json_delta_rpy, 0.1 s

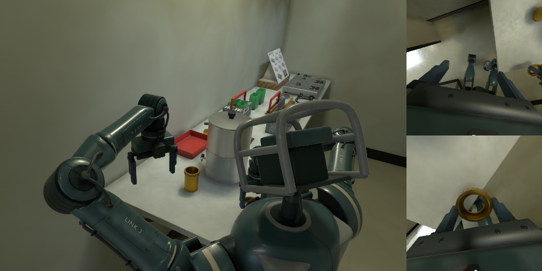R 339 -218 864, 0 0 -100, -28 -96 0, 75. L 380 171 1094, 0 0 -100, 0 -100 0, 110. Base. Camera -278 463 1574, 74 -51 -44, -54 -84 6

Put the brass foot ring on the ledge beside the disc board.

{"right": {"grip": 0.57}, "base": {"forward": 2.4, "left": -10.2, "turn_left": 0.1}}
